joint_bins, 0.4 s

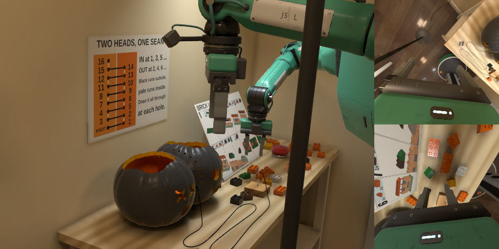R joints 82 79 -111 135 -113 71 -22, 355 -346 871, 0 0 -100, -99 13 0, 41. L joints 118 64 -106 97 103 -98 33, 566 418 1164, 0 0 -100, 0 -100 0, 110. Torso joints 669. Base. Camera 636 1219 1345, -2 -97 -24, -100 1 5

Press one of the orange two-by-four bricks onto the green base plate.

104 150 117 125 101 104 171 95 128 128 128 127 128 128 128 255 128 128 128 128
